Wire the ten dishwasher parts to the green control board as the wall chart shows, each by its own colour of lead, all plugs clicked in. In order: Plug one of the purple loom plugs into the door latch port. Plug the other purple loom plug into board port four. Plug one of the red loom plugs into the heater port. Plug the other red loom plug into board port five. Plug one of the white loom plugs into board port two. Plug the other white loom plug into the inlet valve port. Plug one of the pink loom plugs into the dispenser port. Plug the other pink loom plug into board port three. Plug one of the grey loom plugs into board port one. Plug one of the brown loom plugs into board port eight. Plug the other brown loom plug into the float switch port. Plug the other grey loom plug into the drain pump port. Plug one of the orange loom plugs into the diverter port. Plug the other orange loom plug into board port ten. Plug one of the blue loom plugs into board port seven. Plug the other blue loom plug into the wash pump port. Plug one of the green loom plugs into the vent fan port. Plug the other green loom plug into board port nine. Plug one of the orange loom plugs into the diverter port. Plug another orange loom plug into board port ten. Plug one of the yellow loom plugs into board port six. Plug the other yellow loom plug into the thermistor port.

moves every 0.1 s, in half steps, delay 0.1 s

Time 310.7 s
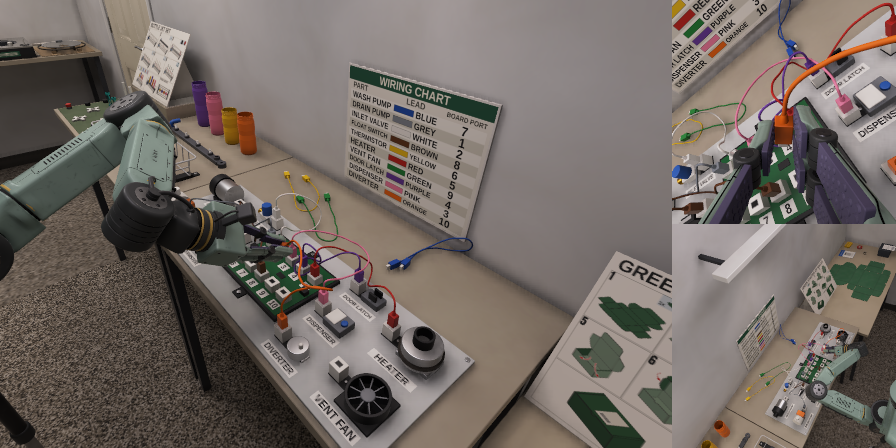C535 R469613388564557551528545415015e397576441

R496526499481480470500
R497524497483480471500e507500495
R497524497481480473500e505490491
R496528499480482472500e508504494
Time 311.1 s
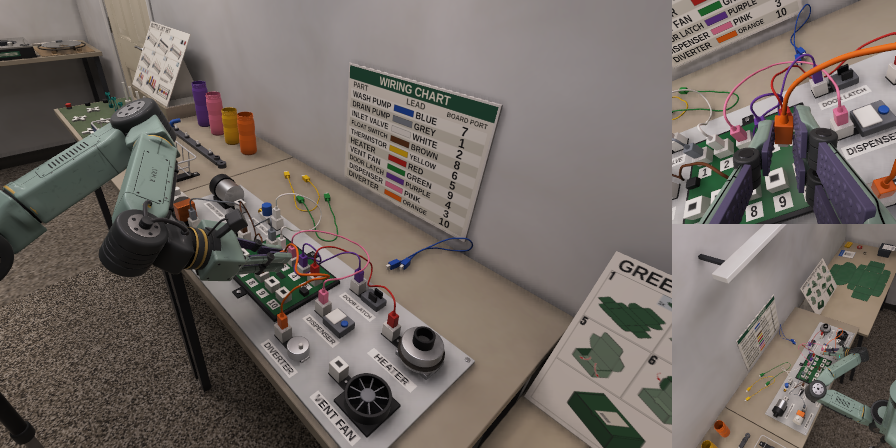C535 R468618388568550554546528416015e399579441

R493534499480482472500e512508492
R493544499480484472500e513506488
R493546496481486473500e515502486
R494532498488490484500e512500489
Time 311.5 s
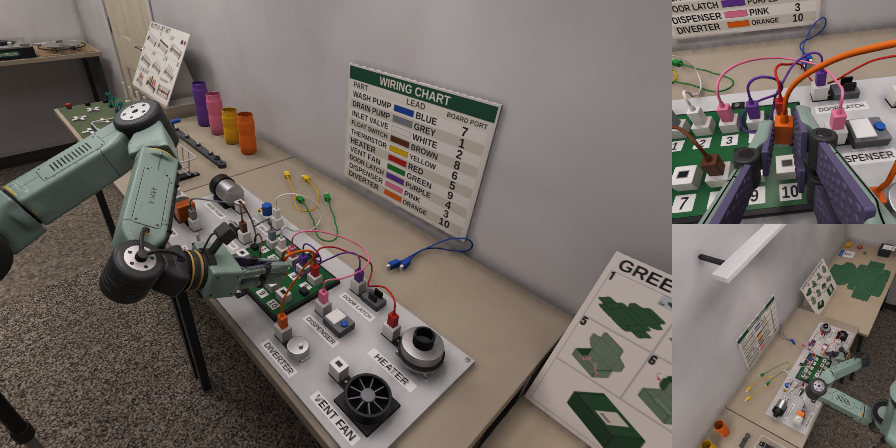C535 R467627388571542556561503420015e402579439

R498514499495496493500
R500502500
hold
hold
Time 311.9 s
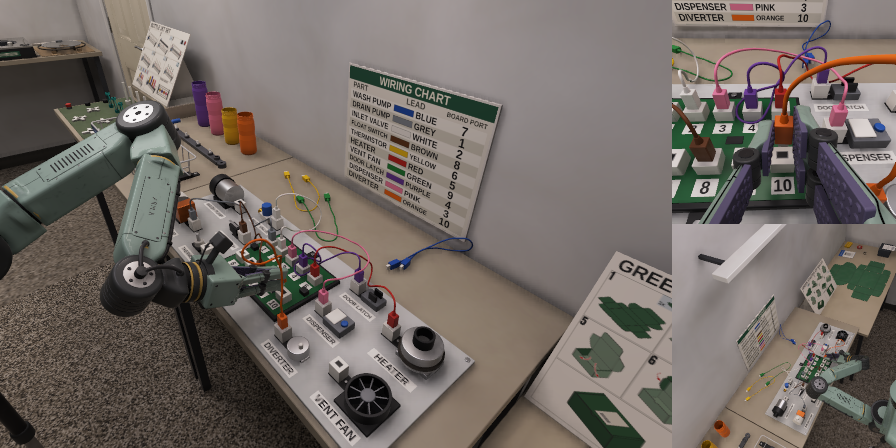C535 R466628387572541556562499422015e403579438

hold
R502500501
hold
R502500501
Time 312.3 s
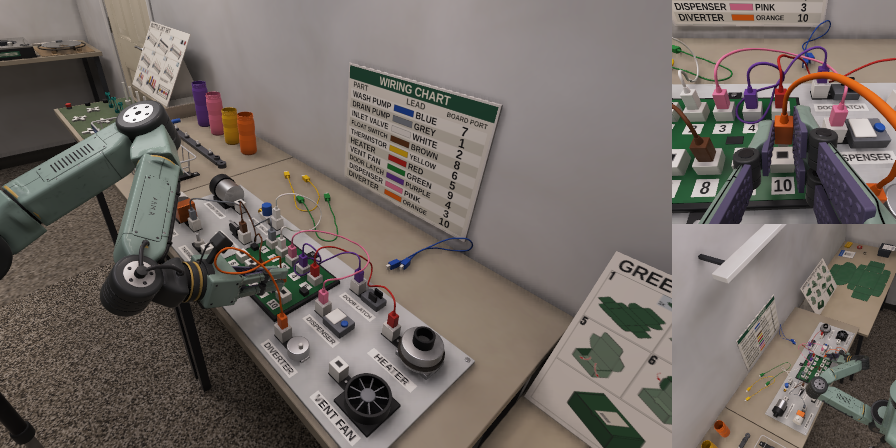C535 R467628388572541556562499422015e403579438

hold
hold
R502512501497496500500
R502524501494494500500
R502524501e507506495
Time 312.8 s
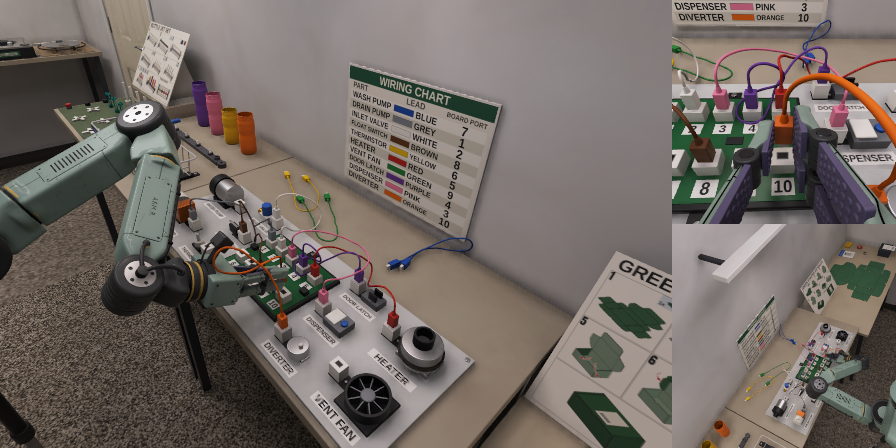C535 R467629388571542556563499422015e403580438

R500516500499498502500e502488491
R500510500e501480490
R500510500e501482490
R500512500e501492496
